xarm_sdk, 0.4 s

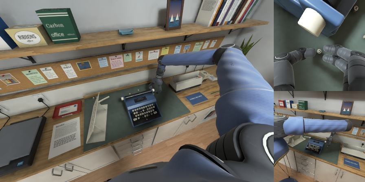R 769 -463 67, -13 23 -96, 87 50 0, 19, tips 0 -21 158, 15 20 160, -15 20 160. Base. Head -20 45. Camera 133 -36 832, 66 -24 -71, -34 -94 0
arm.set_servo_cartesian([769.2, -462.9, 67.4, 179.7, -15.3, 119.8])
arm.set_gripper_position(104)
arm.move_thumb(0.0, -21.2, 158.2)
arm.move_index(15.2, 19.8, 159.9)
arm.move_middle(-15.2, 20.2, 160.2)
base.move(0.0, 0.0, 0.0)
head.move(-19.9, 45.0)

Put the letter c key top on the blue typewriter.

arm.set_servo_cartesian([770.5, -462.7, 33.5, 179.7, -15.3, 119.8])
arm.set_gripper_position(106)
arm.move_thumb(0.0, -20.3, 158.3)
arm.move_index(15.2, 19.3, 160.0)
arm.move_middle(-15.2, 20.5, 159.9)
head.move(-19.9, 44.9)
